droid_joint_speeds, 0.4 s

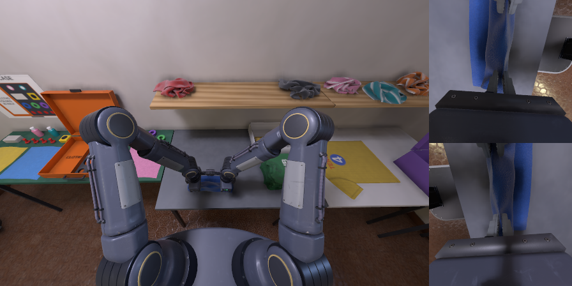R joints -13 50 9 117 -61 25 -15, 392 -43 51, 9 11 -99, 100 1 9, 7. L joints -8 47 7 120 -62 23 -19, 391 84 50, 9 -10 -99, -100 0 -9, 10. Torso joints 521. Base. Head 0 48. Camera 52 0 774, 67 0 -74, 0 -100 0

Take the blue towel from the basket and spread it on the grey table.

[-0.06, -0.04, -0.04, 0.11, -0.03, -0.05, 0.11, 0.96, -0.07, -0.04, -0.06, 0.12, -0.06, -0.08, 0.13, 0.94, 0.000, 0.000, 0.000, 0.000, 0.00, 0.00]
